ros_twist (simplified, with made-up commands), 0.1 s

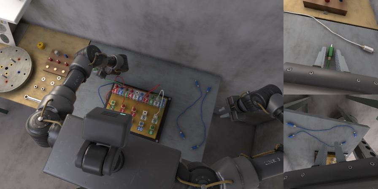R 412 -380 198, -13 28 -95, -91 -42 0, 21. L 507 403 16, 7 73 -68, 100 -9 0, 26. Base. Camera 83 -101 1238, 27 13 -95, 31 -95 -4

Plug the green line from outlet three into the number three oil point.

right_twist: {linear: {x: 0.000, y: 0.000, z: 0.000}, angular: {x: 0.00, y: 0.00, z: 0.00}}
right_gripper: {position: 0.021}
left_twist: {linear: {x: -0.003, y: -0.003, z: -0.005}, angular: {x: 0.04, y: 0.02, z: 0.00}}
left_gripper: {position: 0.000}
cmd_vel: {linear: {x: 0.000, y: 0.000}, angular: {z: 0.00}}
